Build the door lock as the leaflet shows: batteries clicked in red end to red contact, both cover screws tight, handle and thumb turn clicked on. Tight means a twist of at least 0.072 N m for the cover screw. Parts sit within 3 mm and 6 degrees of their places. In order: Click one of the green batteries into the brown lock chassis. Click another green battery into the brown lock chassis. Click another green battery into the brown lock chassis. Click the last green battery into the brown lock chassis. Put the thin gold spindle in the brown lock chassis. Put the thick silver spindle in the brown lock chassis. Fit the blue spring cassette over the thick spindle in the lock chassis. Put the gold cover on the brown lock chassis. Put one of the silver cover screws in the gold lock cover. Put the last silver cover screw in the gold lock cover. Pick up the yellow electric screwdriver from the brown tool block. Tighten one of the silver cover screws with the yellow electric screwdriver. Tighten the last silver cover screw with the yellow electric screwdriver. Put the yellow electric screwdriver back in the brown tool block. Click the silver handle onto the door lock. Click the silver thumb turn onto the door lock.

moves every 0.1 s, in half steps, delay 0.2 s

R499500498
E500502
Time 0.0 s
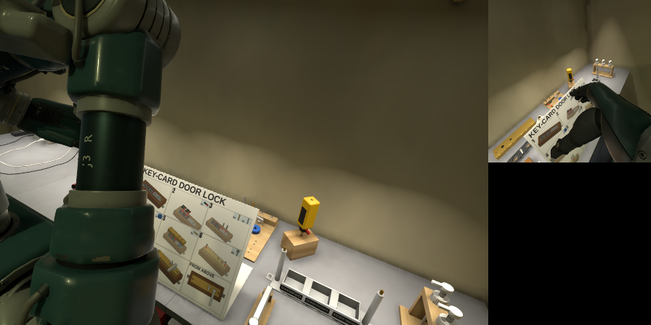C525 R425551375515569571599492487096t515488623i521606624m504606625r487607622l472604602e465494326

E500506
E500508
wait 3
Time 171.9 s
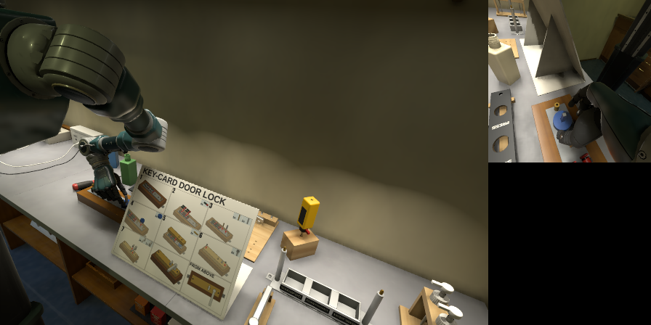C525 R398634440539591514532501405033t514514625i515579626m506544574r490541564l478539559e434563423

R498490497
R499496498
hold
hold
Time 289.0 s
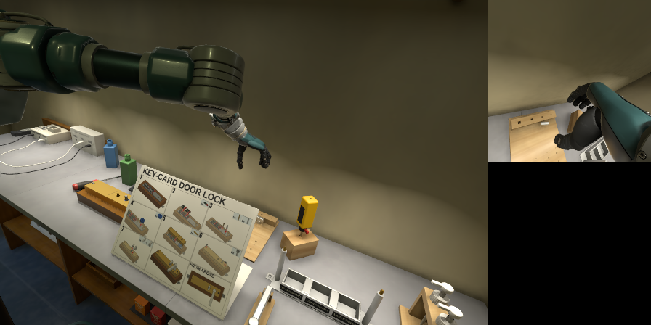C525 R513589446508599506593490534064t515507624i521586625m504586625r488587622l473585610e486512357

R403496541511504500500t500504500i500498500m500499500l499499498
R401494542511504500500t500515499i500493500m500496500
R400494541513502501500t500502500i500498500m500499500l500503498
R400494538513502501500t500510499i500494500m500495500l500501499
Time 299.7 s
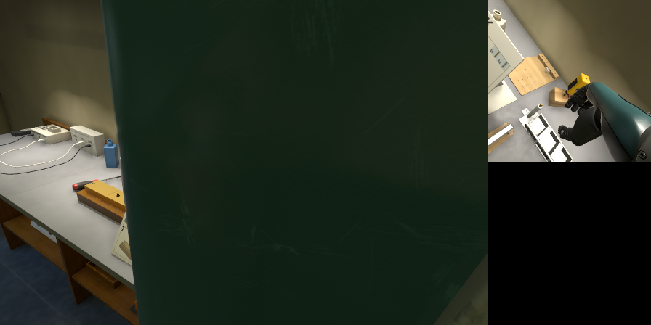C525 R551595364501600505503495600036t515522624i521572625m504573625r488573622l472575609e617500325

R476522481496464499500e521532486
R475524480496464499500e516534488
R472530480497464500500
R469536478497464500500e511542491
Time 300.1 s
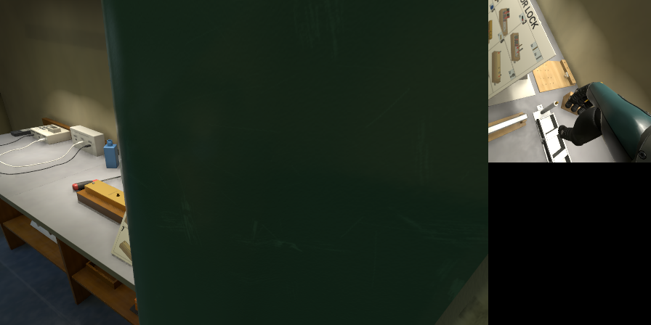C525 R546600360501600502472498596036t515522624i521572625m504573625r488573622l472575609e621509322

R469540478497464500500e508548491
R469544475497466500500e507554490
R467546473499464501500e502560489
R466552472499464501500e499562489
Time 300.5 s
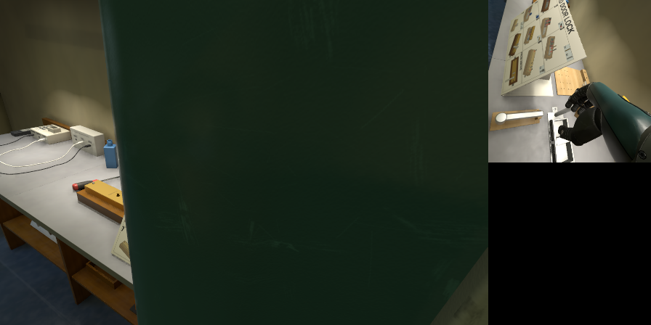C525 R540608356501600500450500586036t515522624i521572625m504573625r488573622l472575609e622516321

R466556472500464500500e492562490
R463556472500464500500e487558494
R463556472500464500500e484552497
R469552475500468500500e482542500
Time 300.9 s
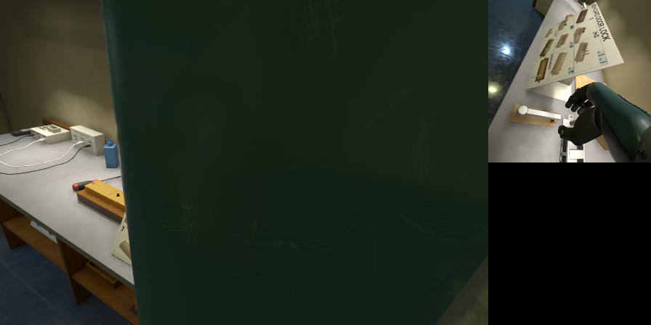C525 R533619350500600500428500570036t515522624i521572625m504573625r488573622l472575609e621529319

R472546477500472500500e480532504
R478534483500478500500e483522504
R484522488500486500500e489512503
R490510493501492501500e494504503
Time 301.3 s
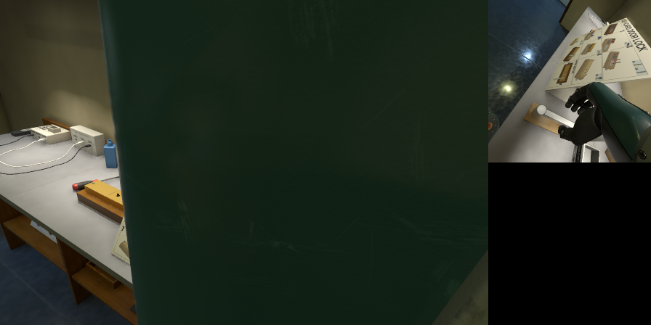C525 R527630345500600500414500551036t515522624i521572625m504573625r488573622l472575609e617538319

Re499500501
hold
hold
hold
hold
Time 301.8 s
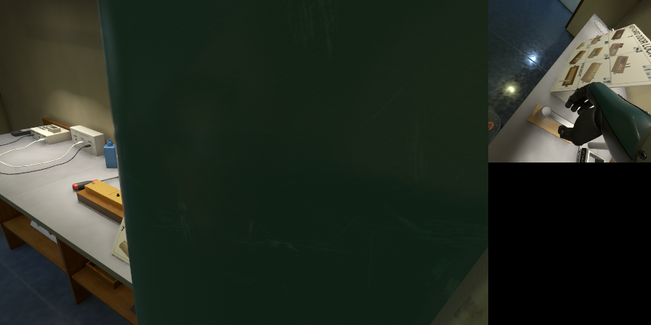C525 R525632344500600500412500547036t515522624i521572625m504573625r488573622l472575609e615540320

R499502499
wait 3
R491516495499500499500
R486532495499498499500
R486540495
